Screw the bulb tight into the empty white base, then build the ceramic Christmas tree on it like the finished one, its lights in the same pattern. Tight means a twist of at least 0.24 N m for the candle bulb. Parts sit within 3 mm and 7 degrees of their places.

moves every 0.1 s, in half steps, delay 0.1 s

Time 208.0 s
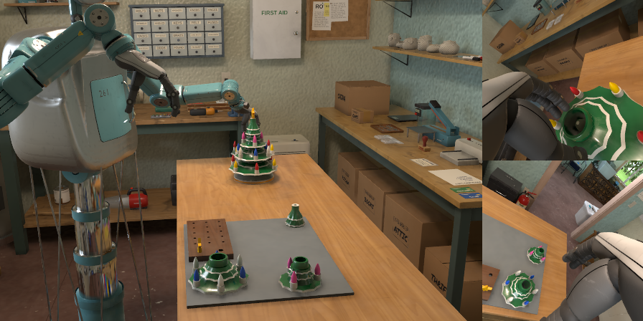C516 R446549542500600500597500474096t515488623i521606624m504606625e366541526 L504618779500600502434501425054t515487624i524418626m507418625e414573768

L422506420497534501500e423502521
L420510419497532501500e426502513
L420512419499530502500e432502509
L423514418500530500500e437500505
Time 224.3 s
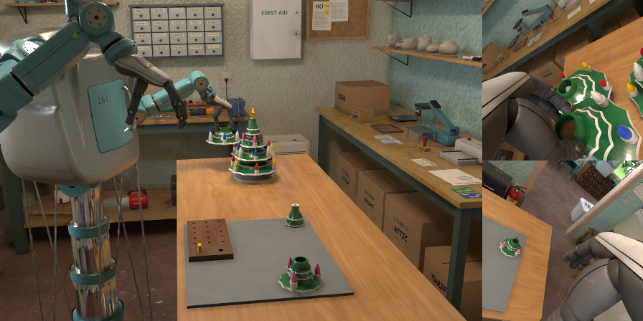C516 R453549509500600500597500474096t515488623i521606624m504606625e374541494 L481608765500600499421499439036t516480624i524429625m506428625e393584731

L602492571
L595498566501498498500
L585502559503496499500
L560508542
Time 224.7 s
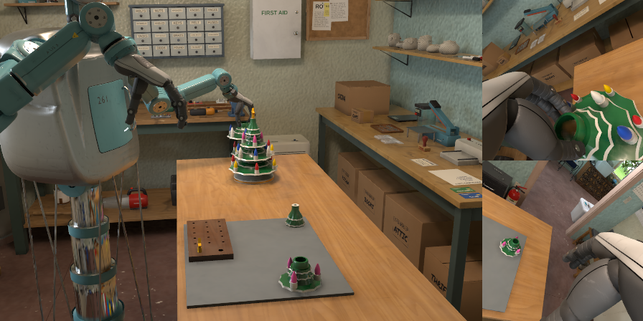C516 R453549509500600500597500474096t515488623i521606624m504606625e374541494 L502607779500600499422499437036t516480624i524429625m506428625e415574738

L537514525
L517512512
Lt501473492
hold
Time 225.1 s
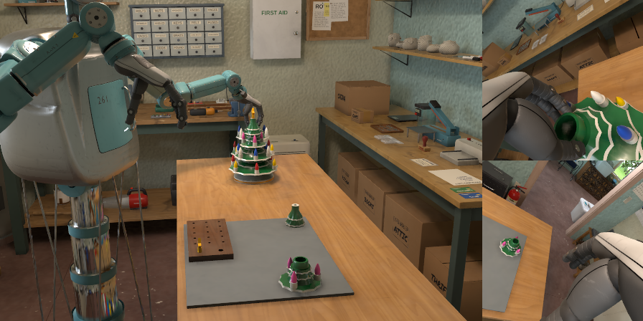C516 R453549509500600500597500474096t515488623i521606624m504606625e374541494 L509610785500600500423500437036t516480624i524429625m506428625e425569738

hold
hold
hold
L499500497
hold
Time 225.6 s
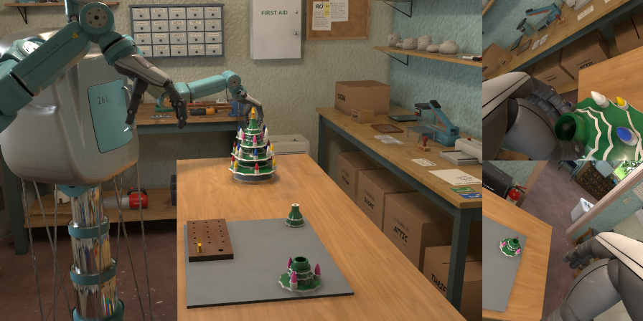C516 R453549509500600500597500474096t515488623i521606624m504606625e374541494 L509610784500600500423500437036t515480624i524429625m506428625e425569738

L499498497
hold
hold
L500498500500498500500
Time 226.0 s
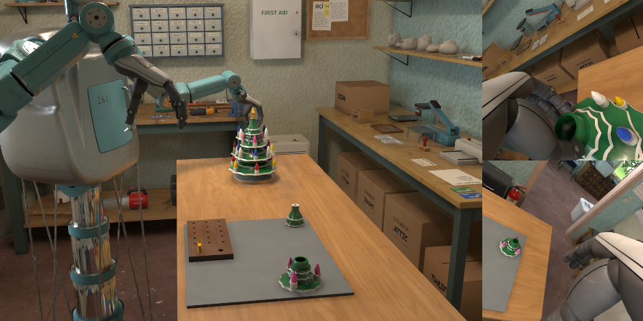C516 R453549509500600500597500474096t515488623i521606624m504606625e374541494 L509610784500600500423500437036t515480624i524429625m506428625e425569738

L503502499
L503506497501496498500
L503508499
L500508500
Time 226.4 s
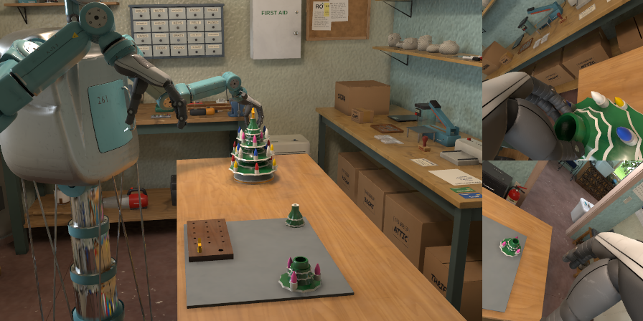C516 R453549509500600500597500474096t515488623i521606624m504606625e374541494 L509611784501600500424501435036t515480624i524429625m506428625e425569737

L500510500
L498510499
L501510498
L501508498
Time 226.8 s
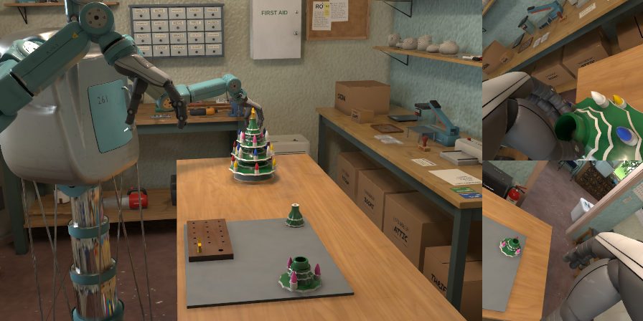C516 R453549509500600500597500474096t515488623i521606624m504606625e374541494 L509613784501600500424501435036t515480624i524429625m506428625e425570737

L500508500
L500508500
hold
hold
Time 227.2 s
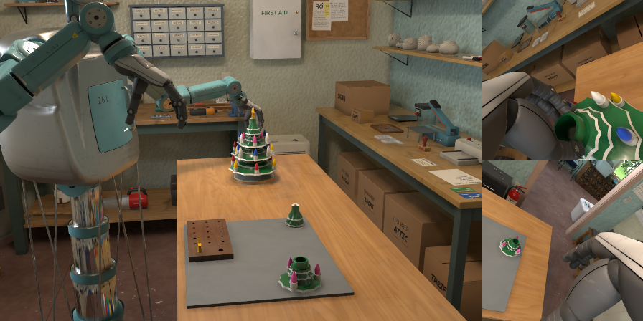C516 R453549509500600500597500474096t515488623i521606624m504606625e374541494 L509615784501600501424501435036t515480624i524429625m506428625e425571736

hold
hold
hold
hold
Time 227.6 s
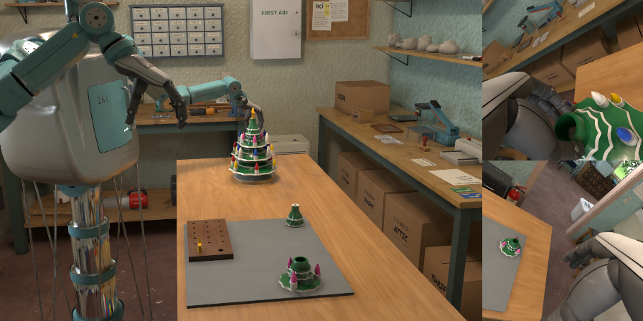C516 R453549509500600500597500474096t515488623i521606624m504606625e374541494 L509615784501600501424501435036t515480624i524429625m506428625e425571736

hold
hold
hold
hold
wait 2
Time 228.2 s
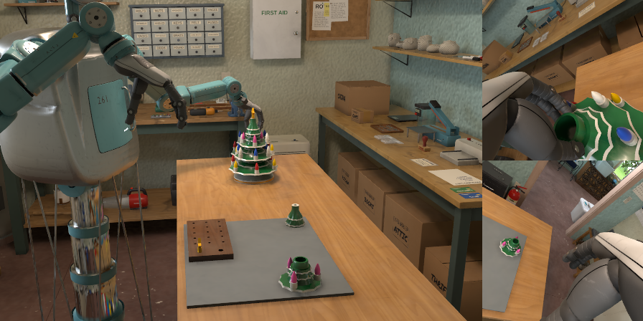C516 R453549509500600500597500474096t515488623i521606624m504606625e374541494 L509615784501600501424501435036t515480624i524429625m506428625e425571736

hold
hold
hold
hold
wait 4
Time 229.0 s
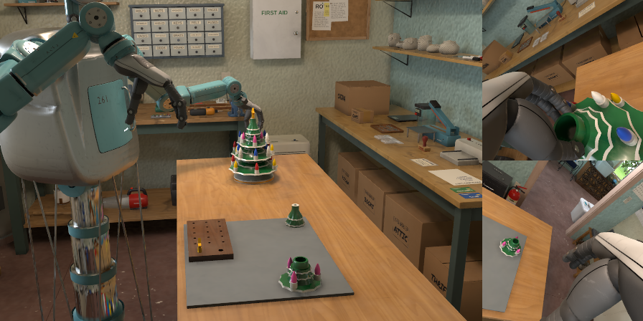C516 R453549509500600500597500474096t515488623i521606624m504606625e374541494 L509615784501600501424501435036t515480624i524429625m506428625e425571736

hold
hold
hold
hold
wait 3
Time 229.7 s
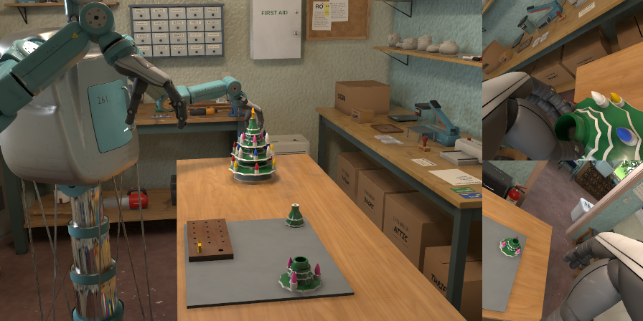C516 R453549509500600500597500474096t515488623i521606624m504606625e374541494 L509615784501600501424501435036t515480624i524429625m506428625e425571736

hold
hold
hold
hold
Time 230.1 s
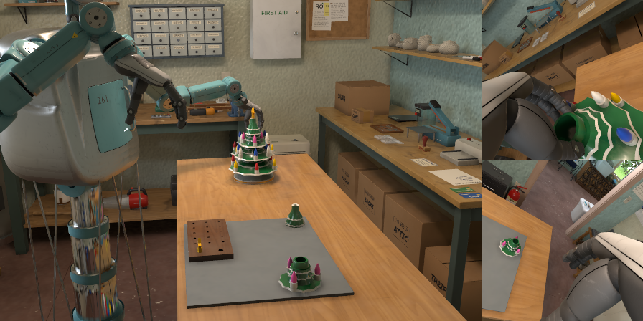C516 R453549509500600500597500474096t515488623i521606624m504606625e374541494 L509615784501600501424501435036t515480624i524429625m506428625e425571736

hold
hold
hold
hold
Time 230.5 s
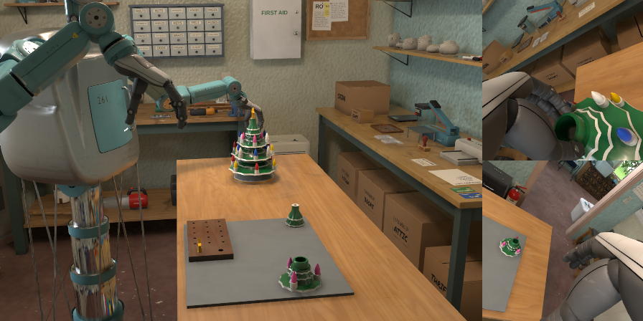C516 R453549509500600500597500474096t515488623i521606624m504606625e374541494 L509615784501600501424501435036t515480624i524429625m506428625e425571736

hold
hold
hold
hold
hold
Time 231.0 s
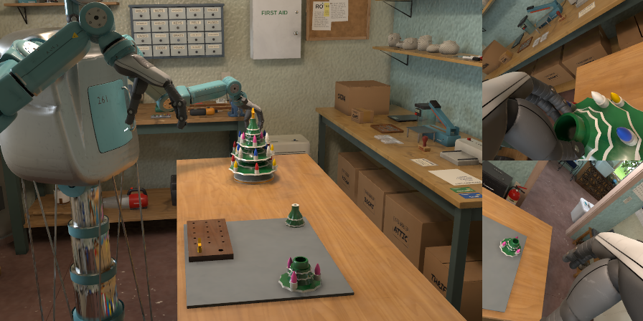C516 R453549509500600500597500474096t515488623i521606624m504606625e374541494 L509615784501600501424501435036t515480624i524429625m506428625e425571736

hold
Lt503475493m500511496
L500502500t501488498i499507499m500506499
Lt499500500i500499500m500500501
Lt500501500m500499500
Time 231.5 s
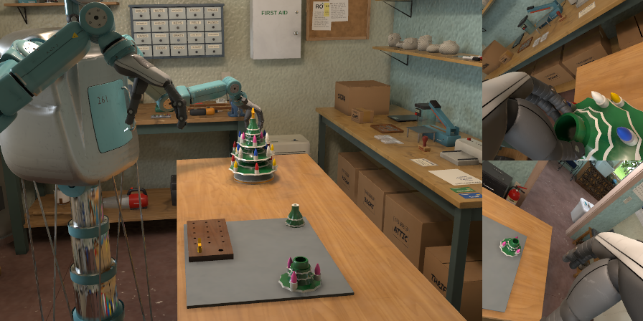C516 R453549509500600500597500474096t515488623i521606624m504606625e374541494 L509615784501600501424501435037t515481624i524429625m506428625e425571736

Lt500501500i500498500m500498500
Lt500501500i500498500m500498500
Lt500503500i500497500m500496500
Lt500507500i500492500m500491500
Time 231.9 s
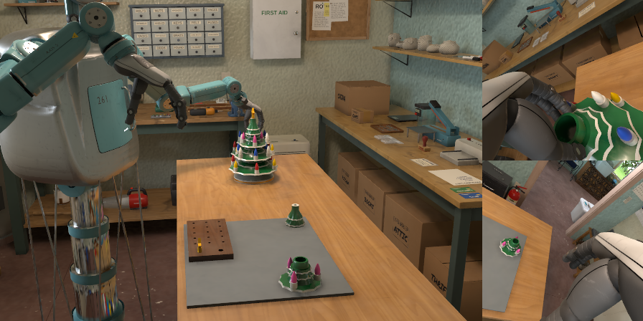C516 R453549509500600500597500474096t515488623i521606624m504606625e374541494 L509615784501600501424501435042t515483624i524426626m506426625e425571736

Lt500505500m500490500
Lm500493500
L500498500m501500500
L500486500t500499500
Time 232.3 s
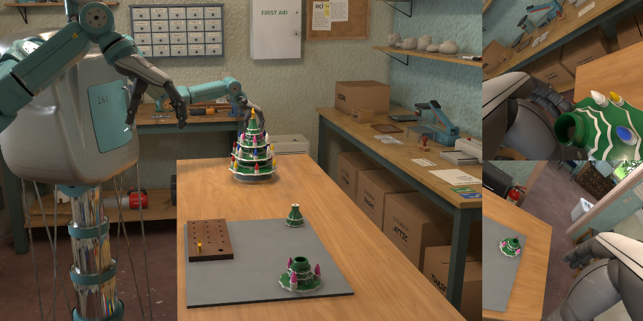C516 R453549509500600500597500474096t515488623i521606624m504606625e374541494 L509616784501600501424501435055t515488624i524419626m506416625e425571736

L500468500t500498500i500501500m501500500
L491462490t500495500i500504500m500505500
L482468472t500497500i499502500m499501500
L467486446t501488498i499506499m499507499
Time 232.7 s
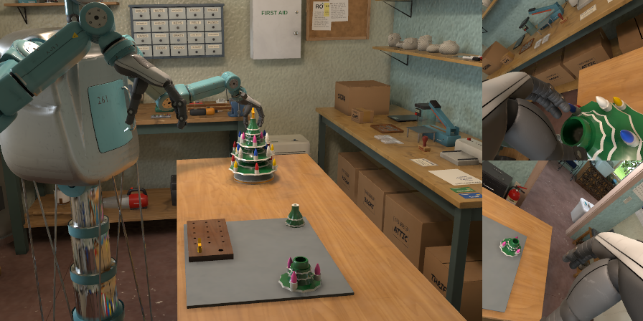C516 R453549509500600500597500474096t515488623i521606624m504606625e374541494 L508609782501600501424501435050t515485625i524421626m507420625e424570737

L453502423500498500500t500499500i500502500m500503500
L441512411t501491499i500506499m500505499
L439518405t500504501i500499501m500500501
L439522405i500499500
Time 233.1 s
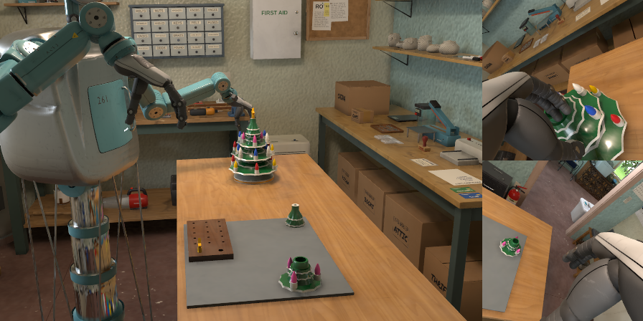C516 R453549509500600500597500474096t515488623i521606624m504606625e374541494 L498610766501600501425502434038t516478624i524426625m506424625e412579734

L440524404e435536465
L440526404499498502500i500499500e437530464
L441528406
L441528406
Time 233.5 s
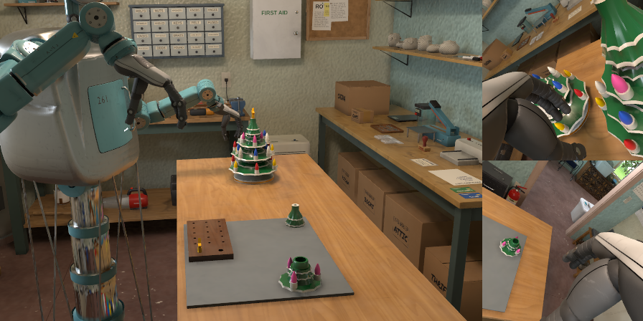C516 R453549509500600500597500474096t515488623i521606624m504606625e374541494 L485615746501600501425502433044t515483625i524424625m506423626e398587726

L442528404
L442528404
L443528407
L449526418
